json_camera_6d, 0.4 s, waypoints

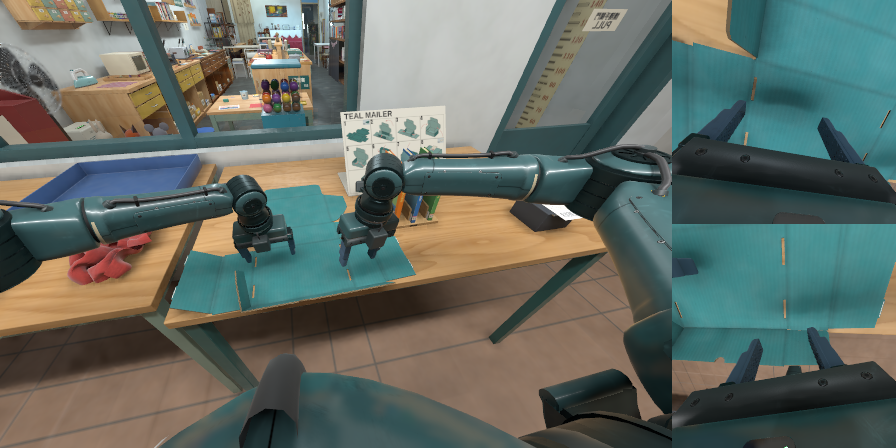R 50 73 509, -14 72 68, 91 -18 37, 63. L -169 76 582, -1 62 78, 98 -17 14, 101. Base. Head -11 41. Camera 493, 0 -75 -66
{"right": {"position": [0.050, 0.073, 0.509], "rotation": [-0.386, -0.669, 0.635, 0.913, -0.175, 0.370], "gripper": 0.063}, "left": {"position": [-0.169, 0.076, 0.582], "rotation": [-0.219, -0.766, 0.604, 0.976, -0.169, 0.140], "gripper": 0.101}, "base": [0.000, 0.000, 0.000], "head": [-0.199, 0.719]}

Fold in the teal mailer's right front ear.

{"right": {"position": [0.136, 0.107, 0.473], "rotation": [-0.516, -0.579, 0.631, 0.839, -0.192, 0.509], "gripper": 0.045}, "left": {"position": [-0.134, 0.093, 0.608], "rotation": [-0.215, -0.764, 0.608, 0.976, -0.149, 0.158], "gripper": 0.105}, "base": [0.000, 0.000, 0.000], "head": [-0.198, 0.719]}
